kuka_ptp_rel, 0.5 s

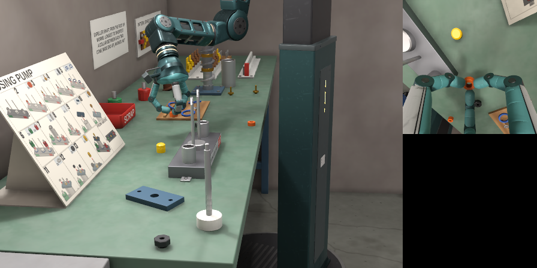R joints -66 7 94 39 -88 111, 158 354 83, -3 -1 -100, 75 -66 -1, 18, tips 0 -18 136, 14 8 136, -14 8 136. Torso joints 801. Base. Camera -621 1630 477, 46 -84 -29, -88 -47 -3

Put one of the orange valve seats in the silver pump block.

PTP_REL {A1 -14.29, A2 -3.67, A3 7.17, A4 -5.03, A5 5.92, A6 12.83}
GRIP(2.9)
